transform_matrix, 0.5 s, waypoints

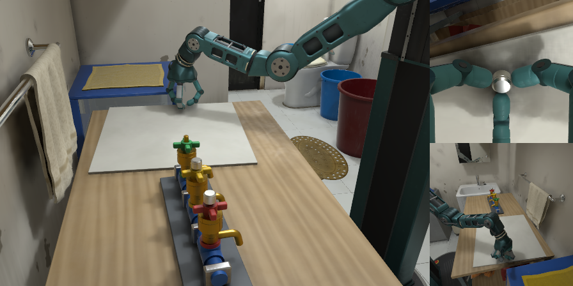R 418 -481 15, 0 0 -100, -35 94 0, 23, tips 0 -19 137, 17 10 137, -17 10 137. Base. Camera 968 602 504, -47 -75 -46, -85 53 0
matrix: -0.935 -0.354 0.002 0.418 -0.354 0.935 -0.001 -0.481 -0.002 -0.001 -1.000 0.015; gripper: 0.023; thumb: 0.000 -0.019 0.137; index: 0.017 0.010 0.137; middle: -0.017 0.010 0.137
base: 0.000 0.000 0.000

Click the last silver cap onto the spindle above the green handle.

matrix: -0.935 -0.354 0.003 0.418 -0.354 0.935 -0.002 -0.481 -0.002 -0.003 -1.000 0.010; gripper: 0.002; thumb: 0.000 -0.014 0.133; index: 0.008 0.004 0.132; middle: -0.007 0.004 0.132
